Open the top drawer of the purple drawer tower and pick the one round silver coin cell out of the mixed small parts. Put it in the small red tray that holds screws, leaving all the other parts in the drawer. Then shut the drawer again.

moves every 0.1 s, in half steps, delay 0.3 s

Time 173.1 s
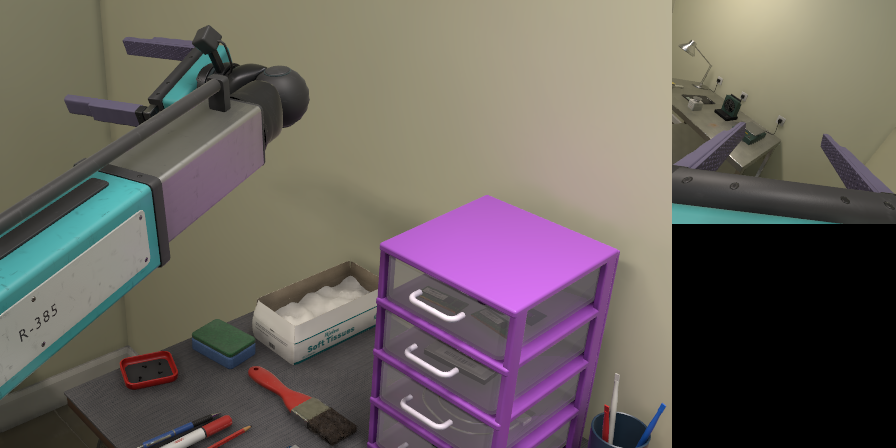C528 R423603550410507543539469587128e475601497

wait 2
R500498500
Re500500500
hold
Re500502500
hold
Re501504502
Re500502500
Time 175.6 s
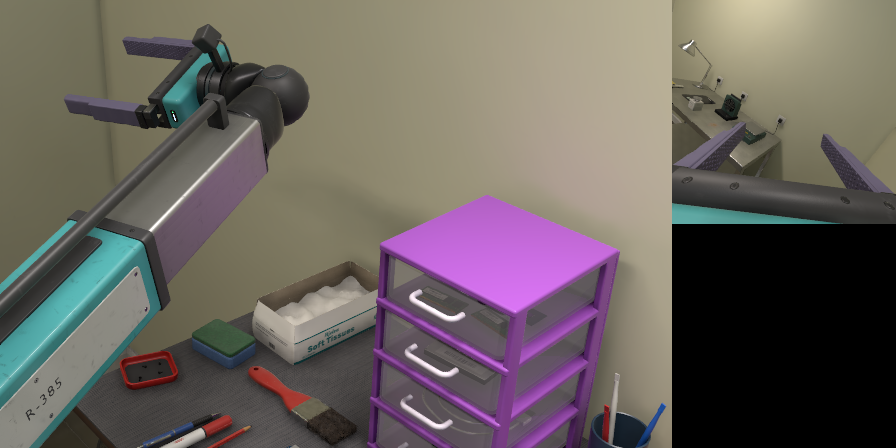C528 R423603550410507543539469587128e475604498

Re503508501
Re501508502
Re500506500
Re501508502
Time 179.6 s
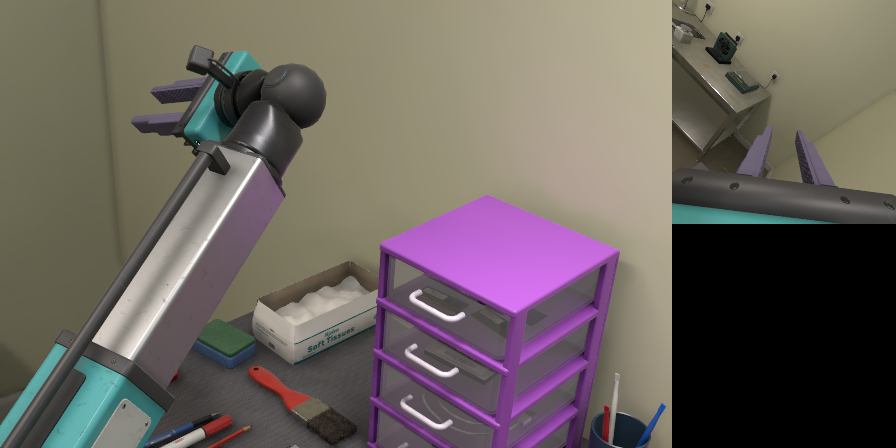C528 R443612537431534564540444572029e480603476

R568530455499528475500
R573532454500530477500
R576534452498530478500
R575532451498530478500
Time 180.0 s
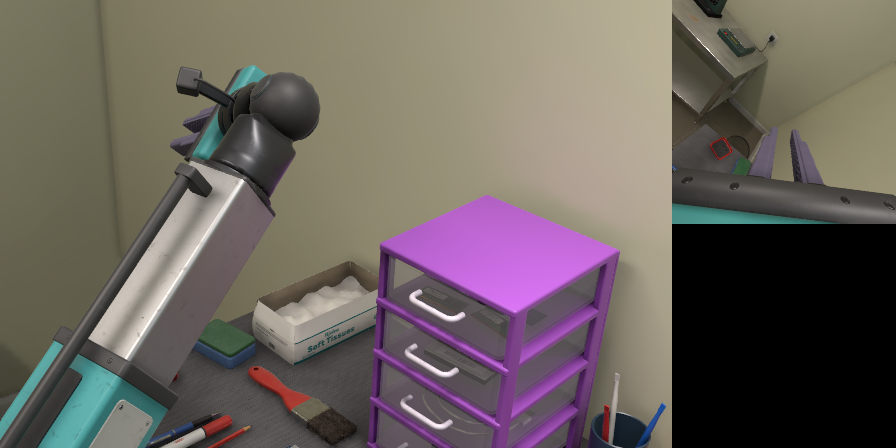C528 R457618528453546576542436564022e478601461

R575534451498532478500
R575534451497532480500
R578534451496532482500
R580534450494532480500
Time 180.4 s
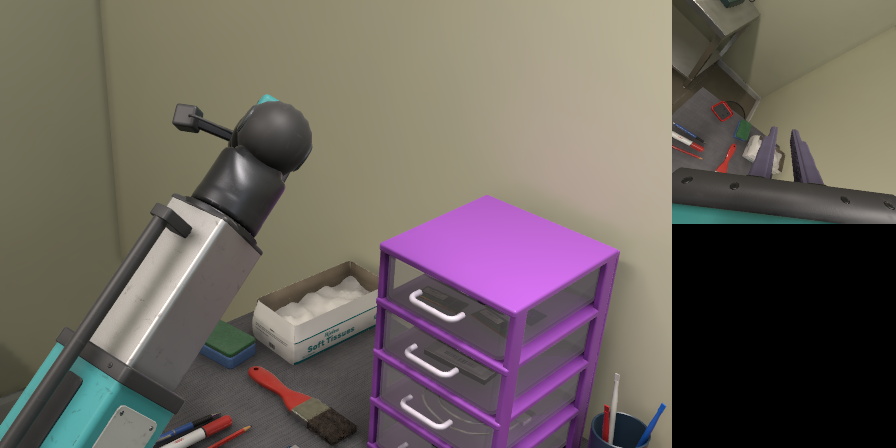C528 R475626516483552583545429554022e475605443

R580534450493532478500
R581536449493532478500
R582538451492532479500
R581536449490530480500
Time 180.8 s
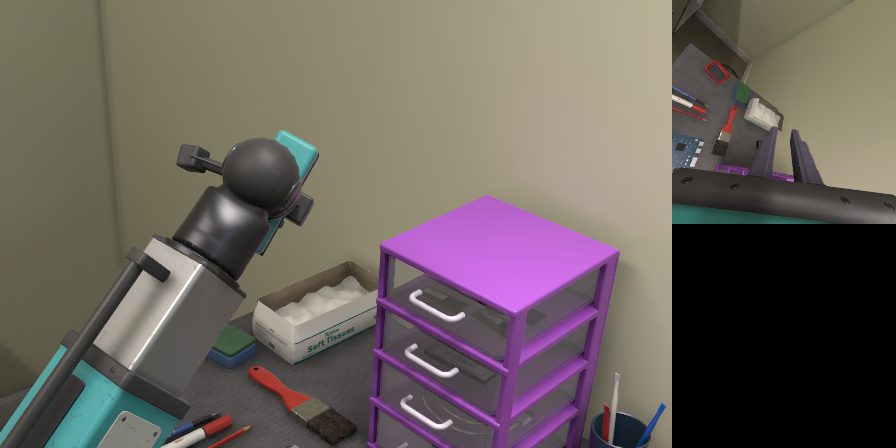C528 R490632506506555583546424547022e473609435

R580534447489530479500
R580536447489530479500
R579538453486528481500
R578538463485526483500
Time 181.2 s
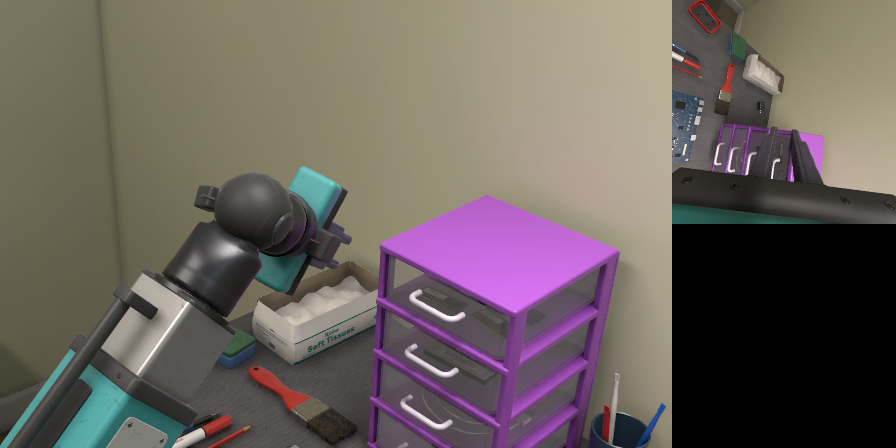C528 R507640495533557575544420541022e471616429

R564534481490522487500
R545530500493514493500
R525518506495508496500
hold
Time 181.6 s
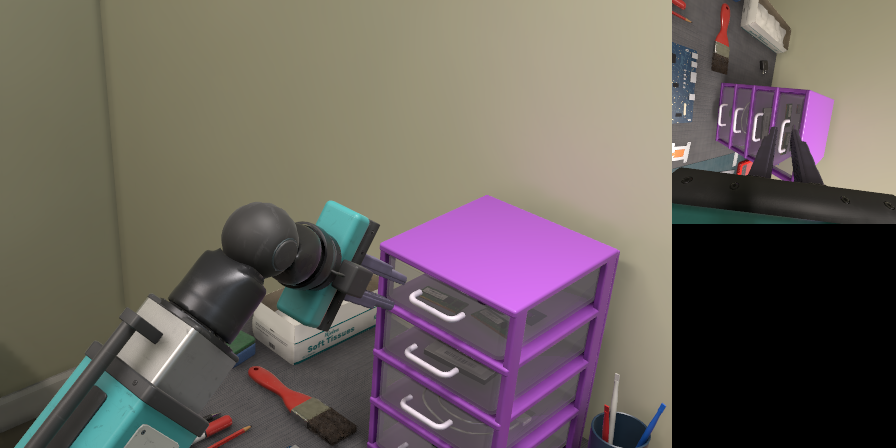C528 R524648486554557562541418540022e472622429

hold
hold
R510508508
R520516513
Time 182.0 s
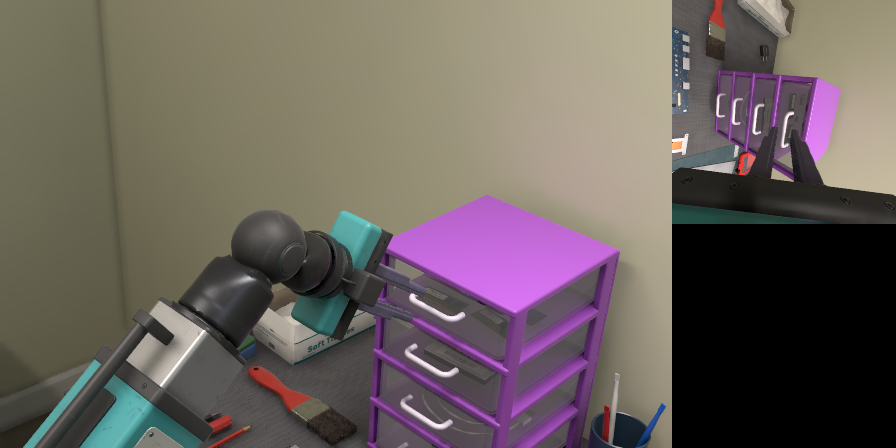C528 R529651487559557557541418540022e474625432

R528522518
R527524521
R523520518
R517514515
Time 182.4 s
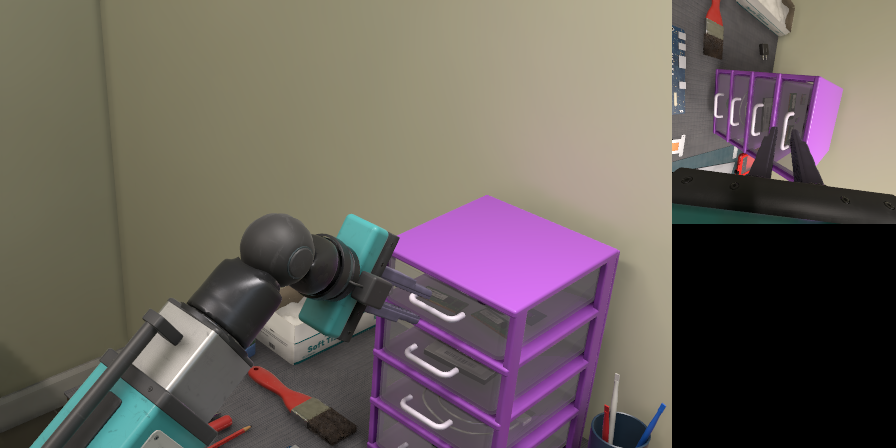C528 R532654489559557557541418540022e477627434

R508508509
hold
hold
R499498498500500500478
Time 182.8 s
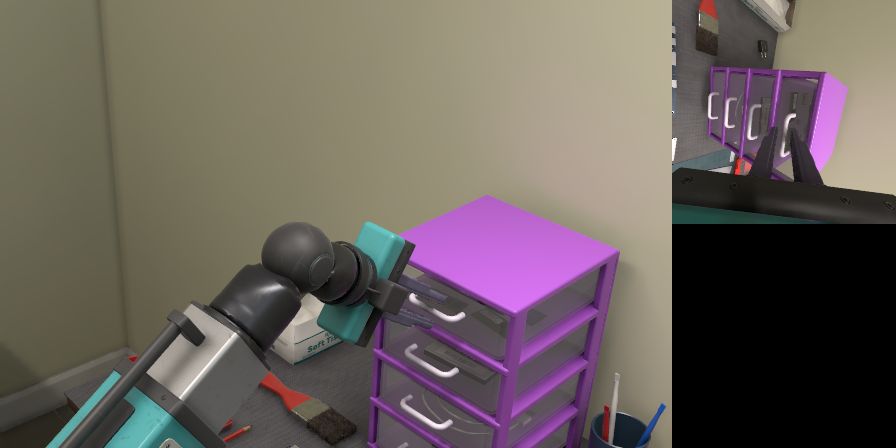C528 R536657492559557557541418540022e480630437

hold
hold
hold
hold
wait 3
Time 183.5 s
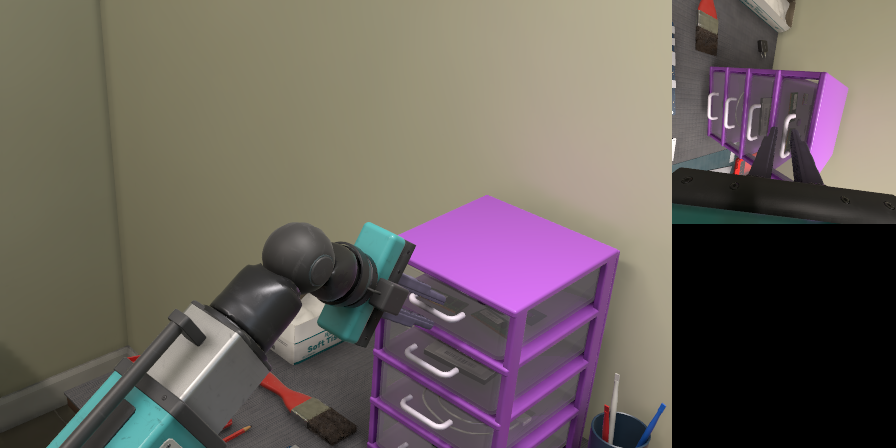C528 R536657492559557557541418540022e480630437

hold
hold
R487502487498500504500
R473502472495500508500
R456502457494500509500
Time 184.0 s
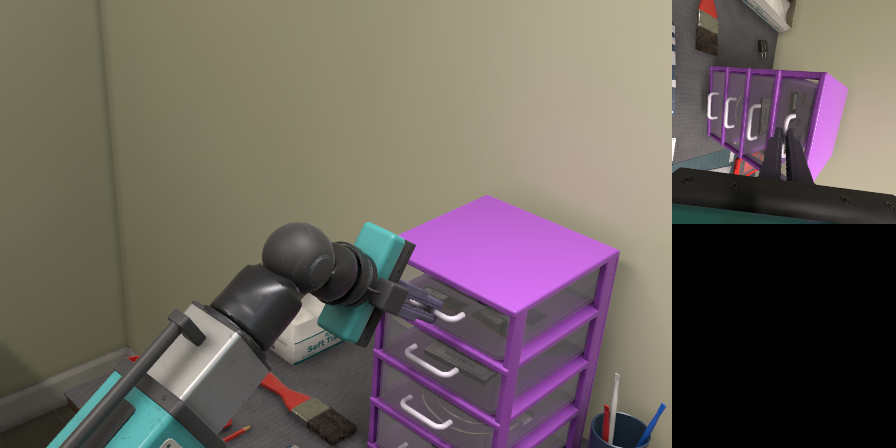C528 R536657492559557557541418541007e480630437

R449502449490502511500
R443502443490502514500
R443502443490500514500
R446502444490500514500
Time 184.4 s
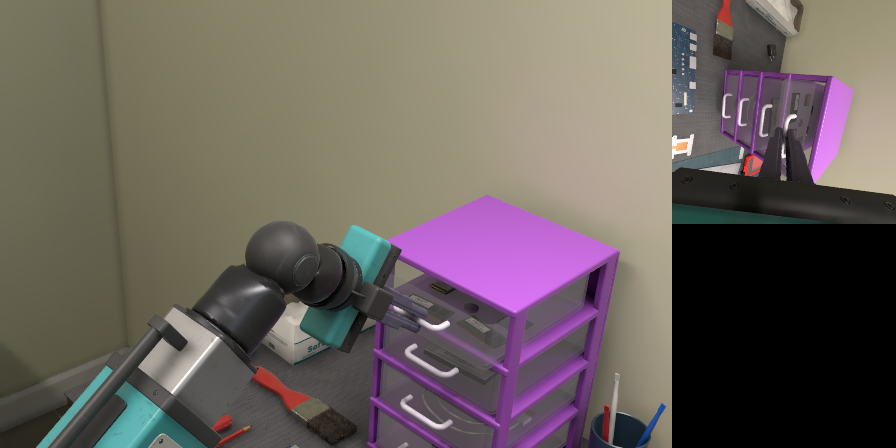C528 R529657486556562555543421544008e476628433

R451502448490502511500
R460502459492502510500
R471502469494502509500
R485500483
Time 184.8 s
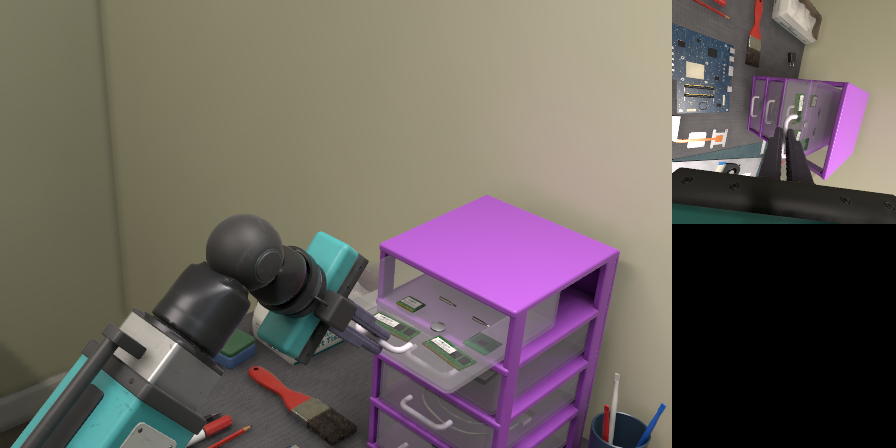C528 R517657474550571550550429550008e469624426

hold
hold
hold
R503502501501500502512
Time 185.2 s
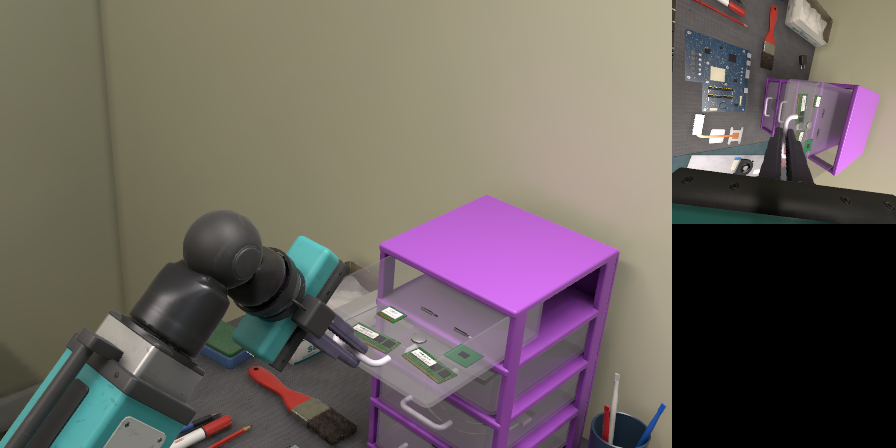C528 R511657468548574547552433553007e465622422

hold
hold
R500502500501502502500
hold
R500500500
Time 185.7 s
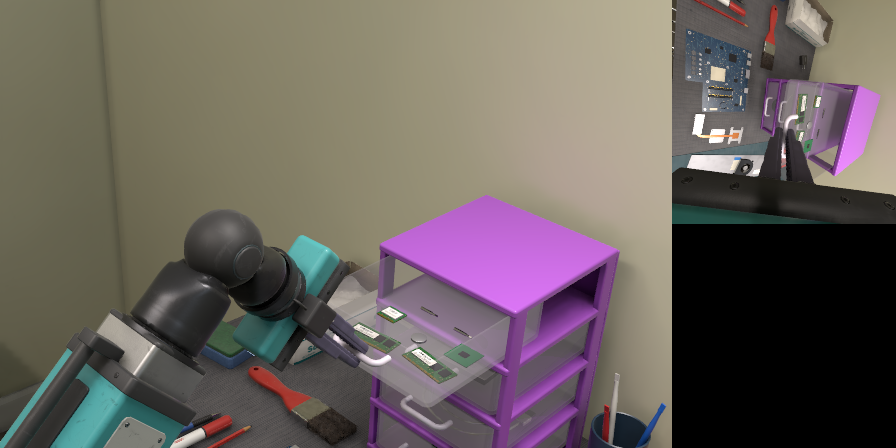C528 R512657468548574547552433553007e465622422

R498492497501502502500
R492478491504504502500
R489468490507510507500
R491466494513516513500
